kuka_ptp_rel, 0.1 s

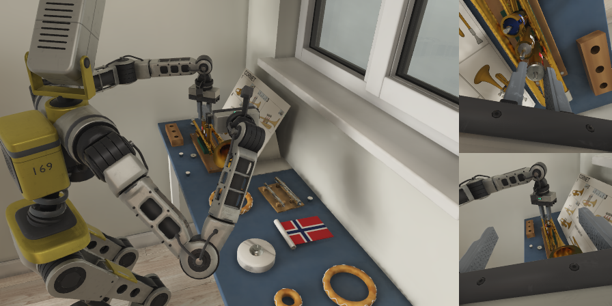R joints 19 48 18 123 -66 67 -29, 397 -206 348, 42 91 -7, 91 -42 2, 110. L joints 90 19 -84 58 -93 95 -112, 575 139 136, 0 0 -100, -49 87 0, 24. Torso joints 329. Base. Camera -200 -924 763, 56 65 -52, 77 -64 2

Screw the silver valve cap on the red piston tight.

L: PTP_REL {A1 0.08, A2 0.02, A3 -0.17, A4 0.05, A5 0.11, A6 -0.06, A7 -12.09}
L: GRIP(0.0)
